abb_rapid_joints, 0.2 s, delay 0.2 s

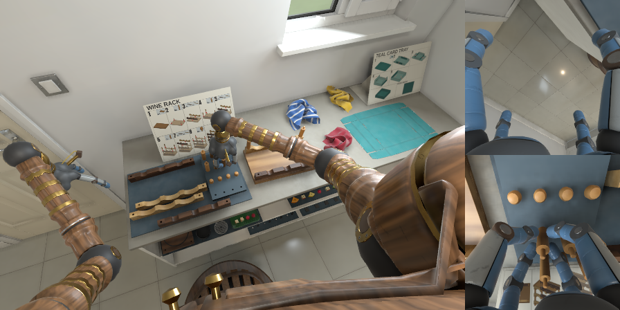R joints 44 44 -90 92 45 -92 4, 640 -147 66, 0 0 -100, 74 68 0, 26, tips 0 -22 179, 23 0 179, 0 23 179, -23 0 179. L joints 17 22 8 91 -3 -113 64, 638 480 125, 0 0 -100, 0 -100 0, 195, tips 0 110 179, 110 0 179, 0 -110 179, -110 0 179. Torso joints 549. Base. Head -18 56. Camera 106 -21 941, 53 -17 -83, -30 -95 0
T_ROB_R: MoveAbsJ [44.4,44.5,-89.7,92.3,44.6,-91.7,4.5], vmax, fine, tool0;
T_ROB_R: g_MoveTo 25.6;
T_ROB_R: Set_thumb [0.0,-22.2,179.0];
T_ROB_R: Set_index [23.1,0.1,179.5];
T_ROB_R: Set_middle [-0.1,23.0,179.0];
T_ROB_R: Set_ring [-23.1,0.1,179.4];
T_ROB_L: MoveAbsJ [17.3,22.2,8.0,90.9,-3.2,-112.7,64.0], vmax, fine, tool0;
T_ROB_L: g_MoveTo 195.4;
T_ROB_L: Set_thumb [0.0,109.8,178.8];
T_ROB_L: Set_index [109.7,0.0,178.9];
T_ROB_L: Set_middle [0.0,-109.7,178.8];
T_ROB_L: Set_ring [-109.8,0.0,178.8];
Set_torso [548.9];
Set_base [0.0,0.0,0.0];
Set_head [-17.6,56.1];

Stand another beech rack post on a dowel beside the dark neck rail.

T_ROB_R: MoveAbsJ [44.4,44.4,-89.7,92.2,44.4,-91.5,4.5], vmax, fine, tool0;
T_ROB_R: g_MoveTo 2.0;
T_ROB_R: Set_thumb [0.0,-11.2,175.1];
T_ROB_R: Set_index [6.7,0.0,173.3];
T_ROB_R: Set_middle [-0.1,9.3,173.1];
T_ROB_R: Set_ring [-7.9,0.1,173.3];
Set_base [-0.1,0.0,0.0];
